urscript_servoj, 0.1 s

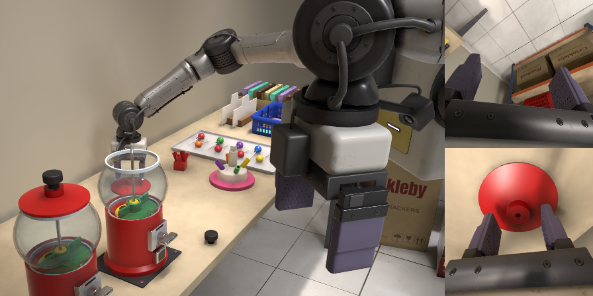R joints 67 66 -99 73 -90 58 -67, 482 -556 45, 0 0 -100, 96 -26 0, 56. L joints -22 119 28 114 115 -82 34, 423 398 426, 0 0 -100, 0 100 0, 94. Torso joints 365. Base. Camera 628 731 649, -29 -88 -38, -95 30 4
servoj([1.1740, 1.1547, -1.7358, 1.2796, -1.5764, 1.0202, -1.1650]) # right
rq_move(103) # right
servoj([-0.3906, 2.0689, 0.4864, 1.9814, 2.0106, -1.4335, 0.5962]) # left
rq_move(0) # left
set_torso([0.365])
set_base([0.000, 0.000, 0.0000])

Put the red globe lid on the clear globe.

servoj([1.1472, 1.1317, -1.7367, 1.2526, -1.5744, 0.9925, -1.1588]) # right
rq_move(187) # right
set_base([0.000, 0.000, -0.0004])
